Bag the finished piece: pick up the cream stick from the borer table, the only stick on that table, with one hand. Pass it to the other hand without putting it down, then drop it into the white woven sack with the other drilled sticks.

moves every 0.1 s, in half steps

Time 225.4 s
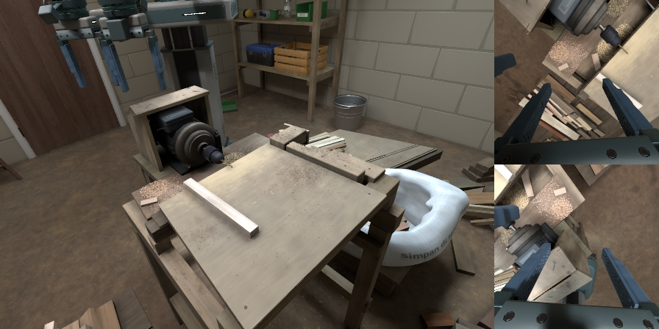C534 R407547418500600500400500508080e401484443 L440547403500600500600500493080e441484429

R499496502 L499496502
R509496493498496499500 L510496511500504500500
R523496481496488495500 L526496523499512502500
R546496467494476494500 L551496540500524504500
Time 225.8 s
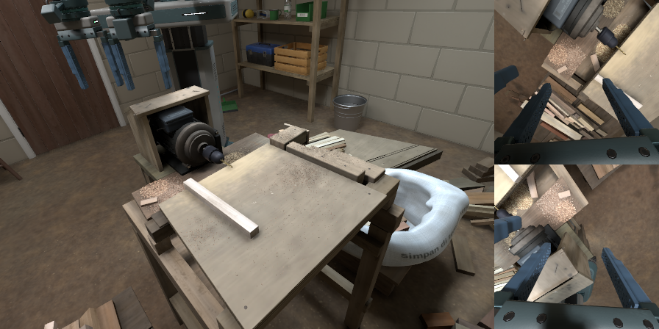C534 R410547415502600498400502502080e402484442 L443547406499600500599501487080e443484431

R566494453491468492500 L568496557500534504500
R586494438487460490500 L584496574500542504500
R603492429485454491500 L591496585498548503500
R610492426484452492500 L593496591498552503500
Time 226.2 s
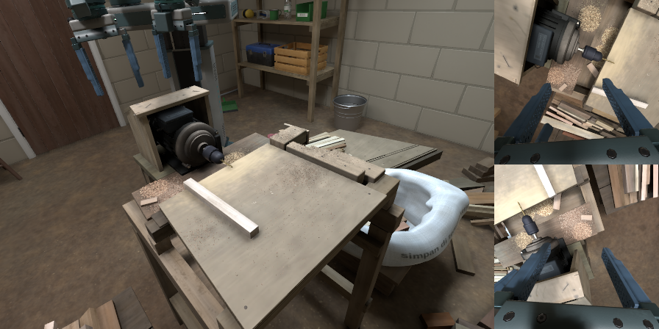C534 R429547401509599491404506472080e413484433 L461547421495600499590504457080e459484445

R613490428483450494500 L591496594498552503500
R606490433481454496500 L582496589499550502500
R596490441483460497500 L574496579497544501500
R578490451485466498500 L561496565498536499500
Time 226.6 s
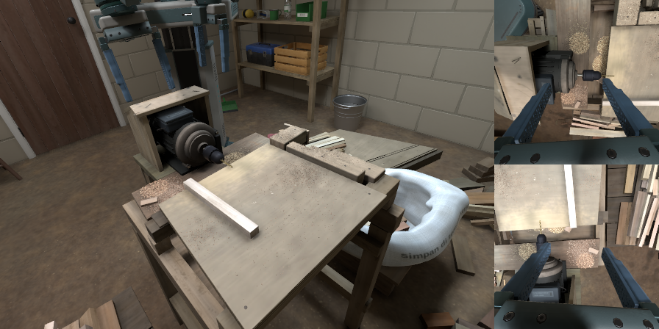C534 R450546388516597484418503443080e430484423 L478547438494600499571504430080e475484462

R561490460488472497500 L550496553498530499500
R545492471491480499500 L535496539500522500500
R529494483494488499500 L525496529500514500500
R517494491496494500500 L513496517500508500500
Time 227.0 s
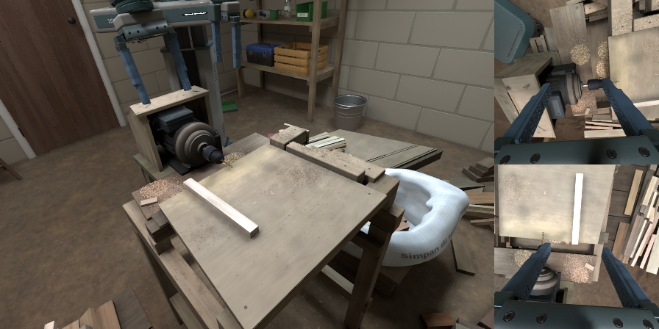C534 R459545382518596480426500432080e438484418 L485547445493600500560504420080e482484470

hold
hold
hold
hold
L499496502
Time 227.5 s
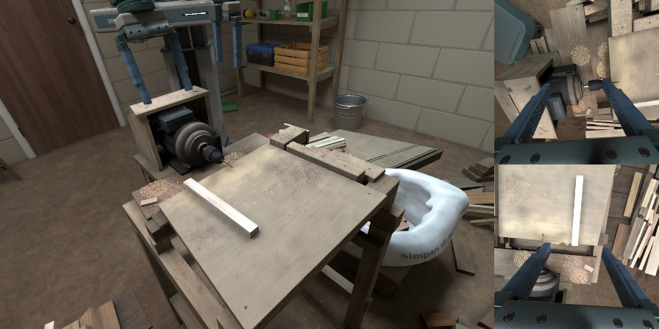C534 R459545382518596480427500432080e438484418 L485547446493600500559504420080e482484471

R499502502 L499502502
R499512502e499516497 L499512502e500516500
R499526502e499530497 L499526502e498530499
R498536503e499540497 L499536502e498540499
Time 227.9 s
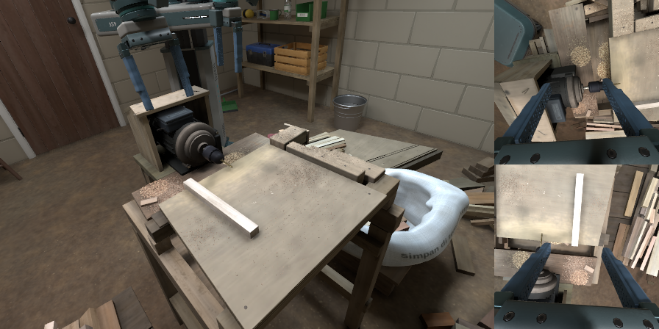C534 R459549381518596480427500432080e438488418 L486551446493600500559504420080e482488471

R498546503e500544496 L499546502e497544501
R497554501e504546493 L499554502e497546501
R499556502e505546491 L498558503e497546501
R499552502e503546495 L498554503e497546501
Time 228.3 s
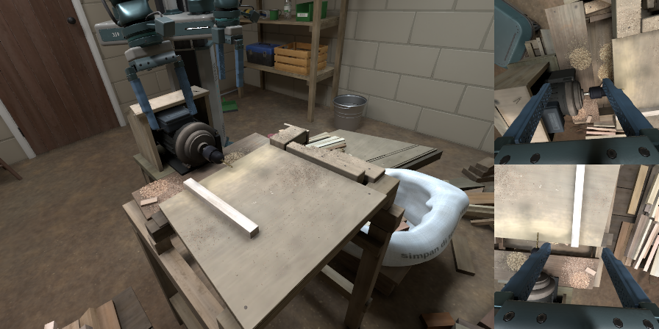C534 R459560382517597481427500432080e439497418 L486562446494600500559504420080e482497471

R499554502e502546497 L499556502e498546499
R499552502e500546496 L499556502e498546499
R499552502e499546497 L499554502e498546499
R499554502e499546497 L499556502e498546499
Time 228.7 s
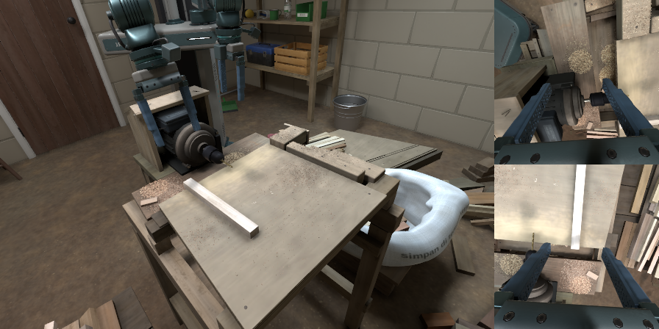C534 R459570382518597481427500432080e439507418 L486572446494600500560504420080e482507471

R499554502e500546496 L499556502e498546499
R499554502e500546496 L499558502e498546499
R499552502e498546499 L499554502e498546499
R499552502e498546499 L499554502e498546499
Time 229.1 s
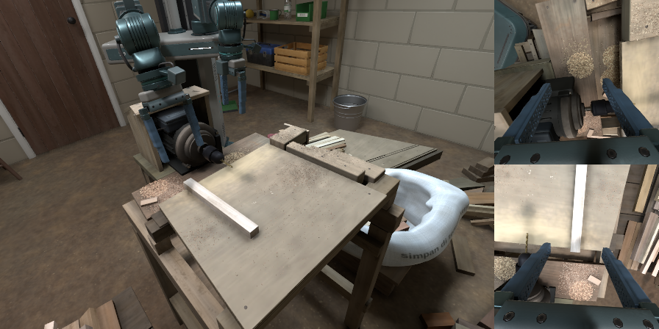C534 R459580381518597481427500432080e439517418 L486582446494600500560504420080e482517471

R499552502e499546497 L499554502e498546499
R496552502e499546497 L499554502e498546499
R496552502e499546497 L499554502e498546499
R499548502e498546499 L497550501e498546499
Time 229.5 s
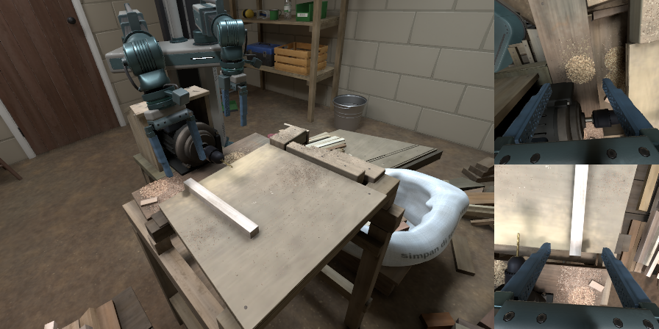C534 R459590382518597481427500432080e439527418 L486592446494600500560504420080e482527471

R499538502e496544502 L497540501e500544500
R499524502e496530502 L498526503e500530500
R499508502e498512499
R499496502e499502497 L499496502
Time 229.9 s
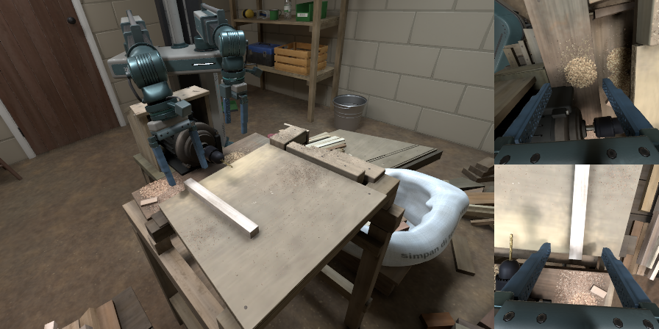C534 R459594382518596480427500432080e438534418 L485597446493600500559504420080e482534471

hold
hold
hold
R499500502 L499500502
R499512502e501516498 L499512502e499516502
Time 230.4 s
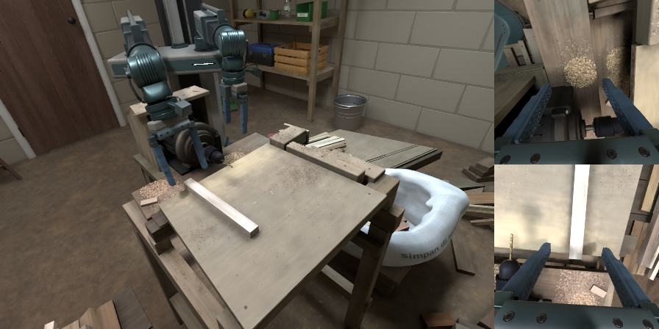C534 R459595382518596480427500432080e438534418 L486597446493600500559504420080e482534471

R499528502e501532498 L499528502e499532502
R499538502e499542497 L499540502e499542502
R499536502e499540497 L499538502e499540502
R499524502e499528497 L499524502e500528500
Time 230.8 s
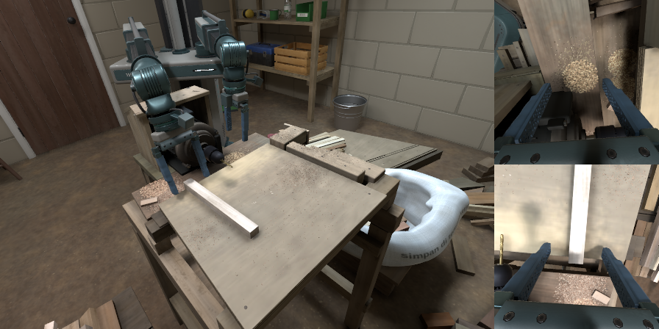C534 R459602382518596480427500432080e438541418 L486604446493600500559504420080e482541471

hold
hold
hold
R499494502
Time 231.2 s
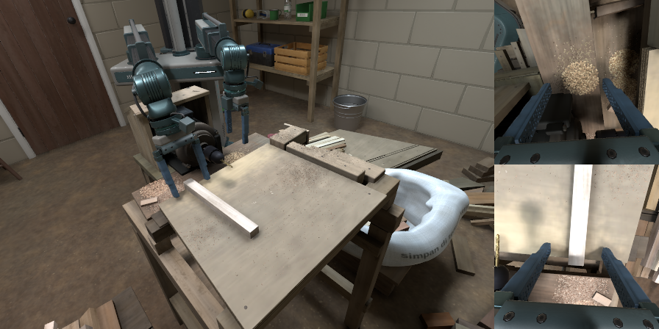C534 R459603382518596480427500432080e438543418 L486606446493600500560504420080e482543471

hold
R500494500500500500460
R506494494500498500460
R507494492500498500460
R505494496
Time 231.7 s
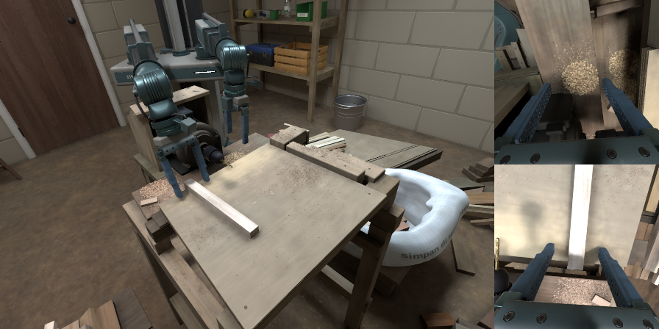C534 R460604380519596480427500431062e439543417 L486606446493600500559504420080e482543471

R500494500500500500460
R499494502500500500460
R499494502500500500460
hold
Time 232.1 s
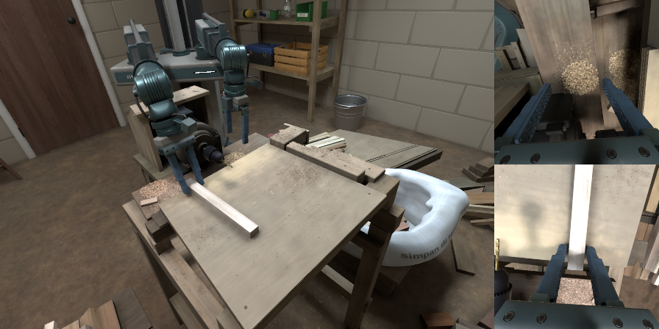C534 R461603380519596480427500431025e439543417 L486606446493600500559504420080e482543471

hold
hold
R499492502 L499492502
R499482502e500486500 L499482502e497486501
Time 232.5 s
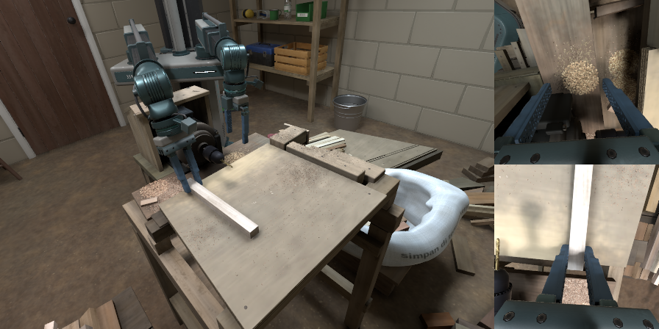C534 R461603380519596480427500431023e439543417 L486605446493600500559504420080e482543471

R499466502e499472502 L499468502e497472501
R499450502e498460503 L498452503e500460500
R499438502e496454507 L498440503e500454500
R498436503e493454508 L499436502e500454500
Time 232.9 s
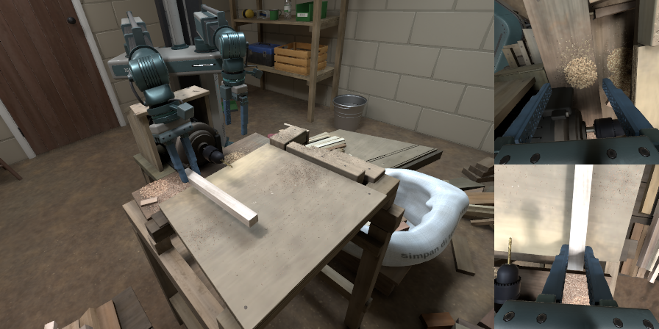C534 R461594380519596479427500431023e439535417 L485597446493600500559504420080e482535471

R498438503500500500500e495454504 L500438500e501454498
R499436502e498454503 L497436501e500454500
R500438500e499454502 L497438501e498454499
R499438502e500454500 L499436502e500454500
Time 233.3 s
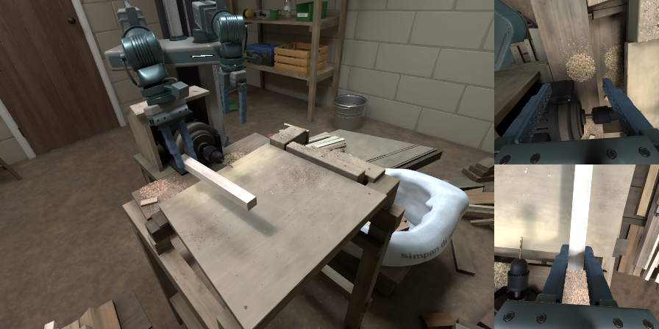C534 R461584380520596479427500431023e439525418 L485587446493600500559504420080e483525471

R499438502e500454500 L499438502e500454500
R499446502e502454497 L498444503e497454501
R499460502e504462493 L499458502e497462501
L499478502
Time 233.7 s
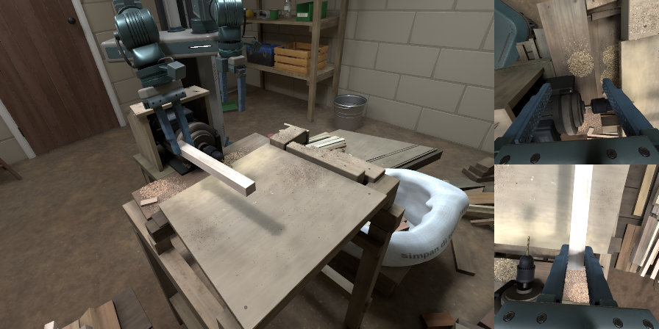C534 R461576380519596480427500431023e439516417 L486578446493600500559504420080e482516471

hold
hold
hold
hold
R497494517500492500500 L514496492499506497500
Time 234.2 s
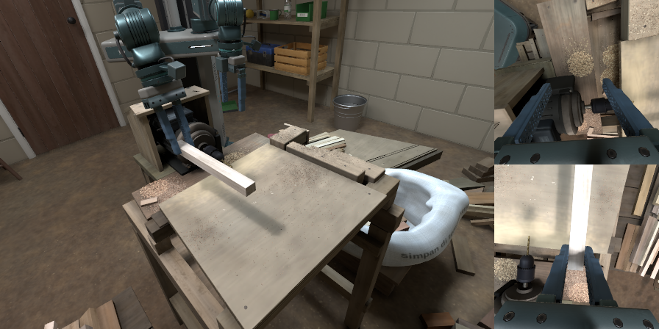C534 R461576381519596480428500431023e439515417 L486578446494600500559504419080e482515471

R498494534500482500500 L534496478500512493500
R498496555500472500500 L555496463498520487500
R497496571500464500500 L570496453499526486500
R497496587500456500500 L585496444501530482500
